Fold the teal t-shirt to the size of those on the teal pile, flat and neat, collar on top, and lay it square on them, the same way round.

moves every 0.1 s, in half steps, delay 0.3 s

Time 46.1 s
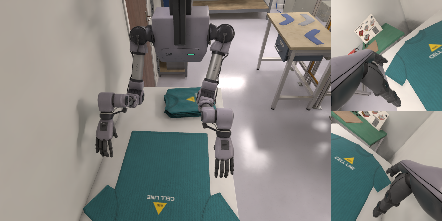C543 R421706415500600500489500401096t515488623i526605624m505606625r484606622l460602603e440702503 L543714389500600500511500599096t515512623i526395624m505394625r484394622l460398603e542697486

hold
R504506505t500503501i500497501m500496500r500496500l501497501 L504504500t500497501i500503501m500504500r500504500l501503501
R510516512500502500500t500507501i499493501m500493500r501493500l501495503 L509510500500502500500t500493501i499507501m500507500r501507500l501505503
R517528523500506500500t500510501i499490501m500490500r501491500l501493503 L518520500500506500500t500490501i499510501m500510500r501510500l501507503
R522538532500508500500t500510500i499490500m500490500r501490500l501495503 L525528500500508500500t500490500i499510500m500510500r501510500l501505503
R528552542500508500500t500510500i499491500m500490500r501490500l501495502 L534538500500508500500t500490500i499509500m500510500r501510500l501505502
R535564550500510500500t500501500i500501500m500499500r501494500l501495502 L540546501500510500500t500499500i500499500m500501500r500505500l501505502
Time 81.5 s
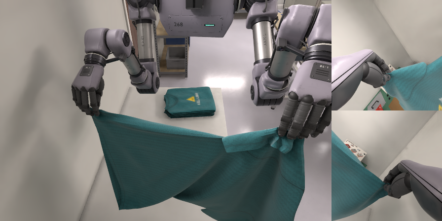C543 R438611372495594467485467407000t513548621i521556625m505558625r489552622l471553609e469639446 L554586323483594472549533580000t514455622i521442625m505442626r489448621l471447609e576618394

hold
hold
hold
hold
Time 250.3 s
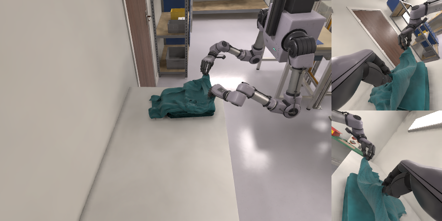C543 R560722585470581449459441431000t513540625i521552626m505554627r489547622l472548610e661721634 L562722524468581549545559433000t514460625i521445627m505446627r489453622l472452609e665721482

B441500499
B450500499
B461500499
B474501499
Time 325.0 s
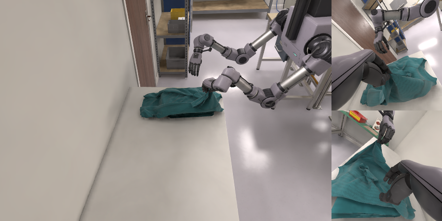C543 R541717581494598483469482406034t515522624i523572625m505572625r487571622l467572610e622702604 L554709516493596527526528407000t514452621i521443626m505443625r489450622l471448610e631707489

hold
hold
hold
hold
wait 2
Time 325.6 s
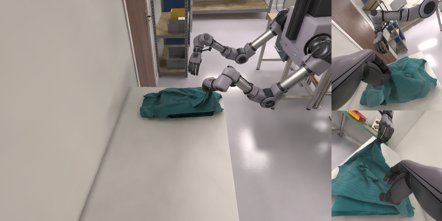C543 R540717582495598484469483407034t515522624i523572625m505572625r487571622l467572610e622702605 L555709517493596527526528407000t514452621i521443626m505443625r489450622l471448610e631707490

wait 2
R507504495502498501500t500501500i500501500r500499500
R515508490502494501500t500504500i500497500m500496500r500495500l501496500
R522512484503492499500t500505500m500495500
R525514479504490497500t500505500i500496500m500495500r500494500l501495500
R531518476505488498500t500504500i500496500m500495500r500494500l501495500
R535524473507486499500t500504500m500495500r500494500l501494500
R538532470507484499500t500504500i500496500m500495500r501494500l501494500
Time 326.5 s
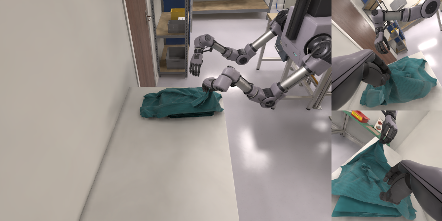C543 R543718580495599485472484405028t515526624i522569625m505568625r487567622l467569610e623703603 L555709517493596527526528407000t514452621i521443626m505443625r489450622l471448610e631707490

R540538467508484498500t500504500i500496500m500495500r500495500l501494500
R537542468508486498500t500504500i500496500m500495500
R536548471508488498500t500504500i500496500m500496500
R530548477507490499500t500504500i500496500
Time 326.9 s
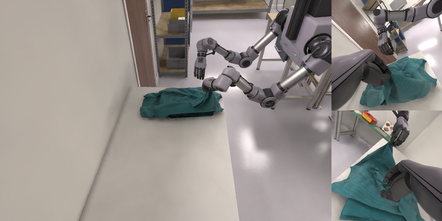C543 R550723574497599489482489402018t515531624i522565625m505562625r488560622l469562610e627707596 L555709517493596527526528407000t514452621i521443626m505443625r489450622l471448610e631707490

R525550482507492499500i500496500
R520550483507494499500t500502499i500499500m500499500
R514546487505496498500t501510497i500496499m500497499
R509540491t500500501i500498500m500499500
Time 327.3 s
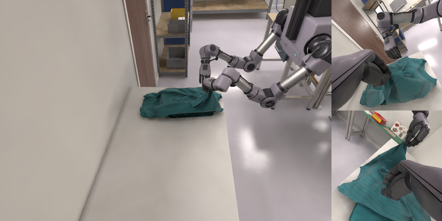C543 R558733568499600494491494401008t515536624i522560625m505557625r488557622l470558610e633710588 L555709517493596527526528407000t514452621i521443626m505443625r489450622l471448610e631707490

R507534495503498499500t500504499i500498499m500499499
R505528496t499496501i500500501m500501500
R504522497504500502500
R503512499t500496501m500501501
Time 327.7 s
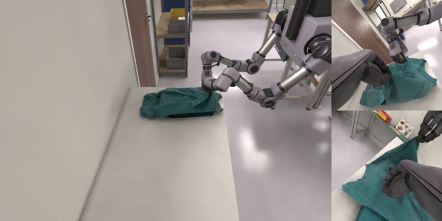C543 R561743566500600498494498400000t516542623i521556625m505555625r488557622l470558610e637712584 L555709517493596527526528407000t514452621i521443626m505443625r489450622l471448610e631707490

R501504498
hold
hold
hold
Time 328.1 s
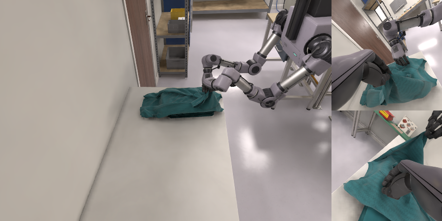C543 R562748565500600500494500400003t515538624i521556626m505556625r488557622l470558610e639712582 L555709517493596527526528407000t514452621i521443626m505443625r489450622l471448610e631707490

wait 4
R500502500
hold
R500502500
R500502500
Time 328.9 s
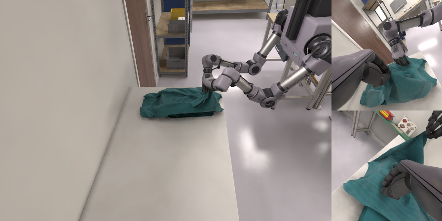C543 R562748565499600500494500400004t515538624i521556626m505556625r488557622l470558610e639712582 L555709517493596527526528407000t514452621i521443626m505443625r489450622l471448610e631707490

R502504501
hold
R500502500
hold
R500502504
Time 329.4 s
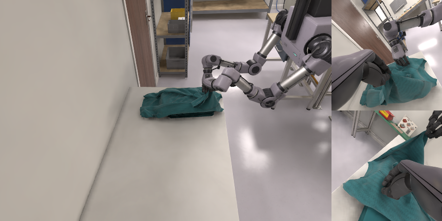C543 R562749565499600500494500400003t515538624i521556626m505556625r488557622l470558610e639712582 L554709517493596527526528407000t514452621i521443626m505443625r489450622l471448610e631707490

R501502512
R500502518
R499502520
R499502520
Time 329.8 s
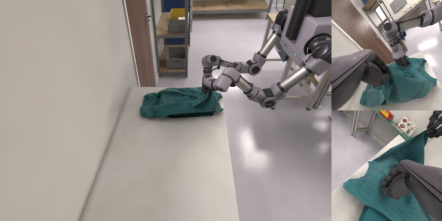C543 R562749566499600500494500400003t515538624i521556626m505556625r488557622l470558610e639712582 L555709517493596527526528407000t514452621i521443626m505443625r489450622l471448610e631707490

R500500521
R500500521i500500499
R500502518m500501500
R500502518
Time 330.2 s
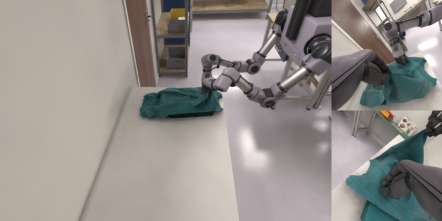C543 R562749570499600500494500400004t515538624i521556626m505556625r488557622l470558610e639713586 L555709517493596527526528407000t514452621i521443626m505443625r489450622l471448610e631707490

R499502520
R500502521
R499502520m500499500
R501502516t499498501
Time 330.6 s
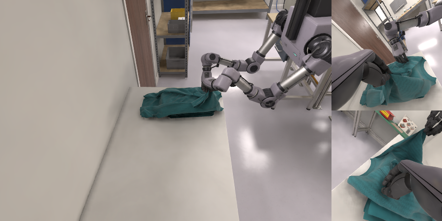C543 R562749574499600500494500400004t515538624i521557625m505557625r488557622l470558610e638713589 L554709517493596527526528407000t514452621i521443626m505443625r489450622l471448610e631707490

hold
Ri500500501
hold
Rt500498500
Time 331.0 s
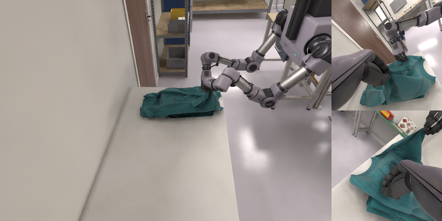C543 R562749577499600500494500400004t515538624i521557625m505557625r488557622l470558610e638713593 L554709517493596527526528407000t514452621i521443626m505443625r489450622l471448610e631707490

hold
R500500500
R500494500498500499500 L499500502
R499484502496502498500 L498500504
R496474503496504500500t501500500 L496502503502502501500
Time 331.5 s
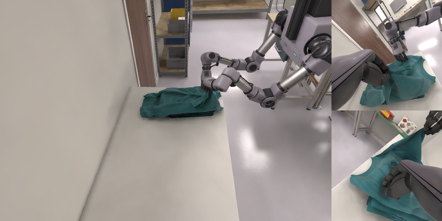C543 R562749577499600500494500400004t515537624i521556626m505557625r488557622l470558610e638713593 L554709517493596527526528407000t514452621i521443626m505443625r489450622l471448610e631707490

R496468503496504500500m500501500r500501500l500501500 L495502504
R495462502494504499500t500497500i500504500m500505500r500504500l499504500 L495504504502502501500
R491456504494504499500t500493500i501508500m500508500r499507500l499506500 L494504506
R483450507493506501500t500490500i501510500m500510500r499510500l499507500 L492504507502502501500
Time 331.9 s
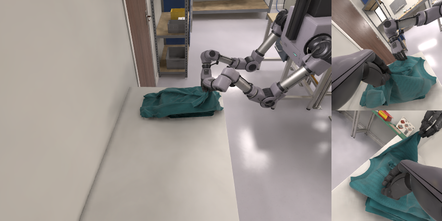C543 R561745577500600498492498400005t515536625i521557626m505556625r488557622l470558610e638713594 L554710517493596527525528407000t514452621i521443626m505443625r489450622l471448610e631707490

R476448507493510501500t500489500i501511500m500510500r499510500l498508500 L491504509504502502500
R466446509490512502500t500489500i501511500m500511500r499511500l498509500 L490506511504502502500
R458448512490512502500t500491500i501509500m500509500r499509500l498510500 L490506511504504502500
R448450513493512501500 L488506510
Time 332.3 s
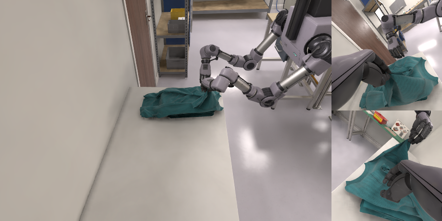C543 R559736578500600493488493401023t515528625i522566626m505566625r488566622l468565610e635712597 L552710519493596529523530407000t514452621i521443626m505443625r489450622l471448610e630706491

R443454513493512501500 L489504508502502501500
R443462513495512502500 L492504507504502502500
R445470514495512502500l500501500 L494504508504502502500
R451478511496510503500 L495506504503502499500
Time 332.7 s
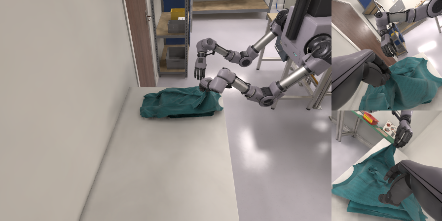C543 R549725580498599487479487403043t515518625i523576626m505576625r487577622l466576610e628707602 L550712521493595531521532408000t514452621i521443626m505443625r489450622l471448610e629706491

R459482510496508503500 L495504504
R464488508499508502500 L496502503502502501500
R471492507499506502500 L496502503
R485496503499504502500 L497502501
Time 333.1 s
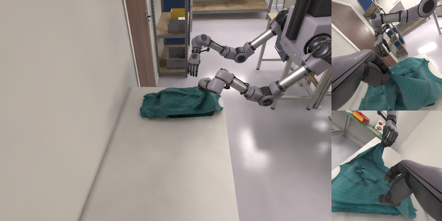C543 R538718583496599484472483405044t515517625i523576626m505576625r487577622l466577610e620700605 L549713522493594533520534408000t513452621i521443626m505443625r489450622l471448610e628705491

R495498502
hold
hold
hold
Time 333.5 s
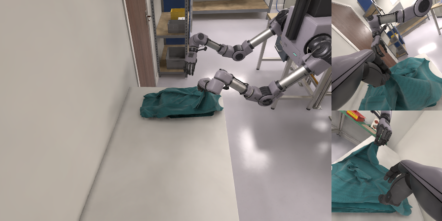C543 R533717584495598483469482407044t515517625i523576626m505576625r487577622l466577610e616696605 L548713523493594534519535408000t513452621i521443626m505443625r489450622l471448610e628704491

hold
hold
L502500501
hold
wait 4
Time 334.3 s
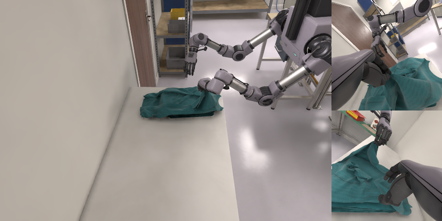C543 R533717584495598483469482407044t515517625i523576626m505576625r487577622l466577610e616696605 L548713523492594534519535408000t513452621i521443626m505443625r489450622l471448610e628705491

B498493500
B494480500
B488465500
B484454500
B483448500
B484450500
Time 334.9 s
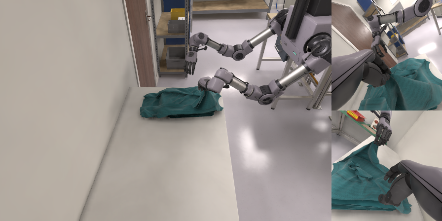C543 R534717588495598483469482407044t515517625i523576626m505576625r487577622l466577610e617696609 L550713527492594534519534408000t513452621i521443626m505443625r489450622l471448610e629705495

B487459500
B491472500
R499500493 B496487500
hold
